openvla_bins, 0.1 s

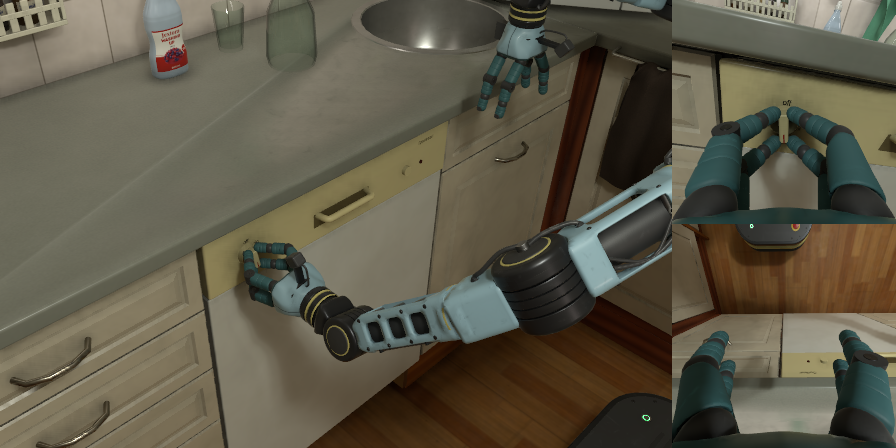R 314 -228 1246, 0 80 60, -73 41 -55, 112, tips 19 -66 131, 19 66 131, -19 66 131, -19 -66 131. L -126 59 1131, -69 -44 58, 72 -53 45, 5, tips 19 10 131, 19 -11 131, -19 -10 131, -19 11 131. Camera 1524, 1 -80 -60

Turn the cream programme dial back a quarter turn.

128 128 128 128 128 128 255 128 128 128 128 128 128 128 128 128 128 128 128 128 128 128 156 146 104 0 128 128 128 128 128 128 128 128 128 128 128 128
